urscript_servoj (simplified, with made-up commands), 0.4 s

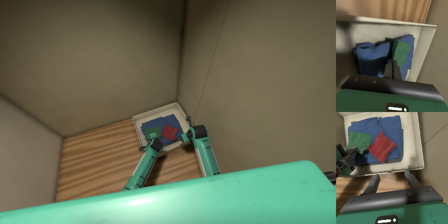R joints -7 -2 -5 111 3 -81 -14, 487 -179 178, 38 12 -92, 31 -95 0, 72. L joints 4 -6 -29 74 -34 -49 139, 570 29 68, 66 6 -75, 75 7 66, 3. Torso joints 938. Base. Head -9 52. Camera 128 -12 922, 61 -9 -79, -15 -99 0
right: servoj([-0.1165, -0.0424, -0.0890, 1.9311, 0.0447, -1.4192, -0.2396])
right: rq_move(87)
left: servoj([0.0747, -0.1101, -0.5002, 1.2923, -0.5872, -0.8580, 2.4201])
left: rq_move(248)
set_torso([0.938])
set_base([0.000, 0.000, 0.0000])
set_head([-0.1506, 0.9019])

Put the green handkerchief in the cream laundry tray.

left: servoj([0.0761, -0.1096, -0.4989, 1.2930, -0.5837, -0.8599, 2.4162])
left: rq_move(213)
set_base([0.000, 0.000, -0.0004])
set_head([-0.1488, 0.9048])
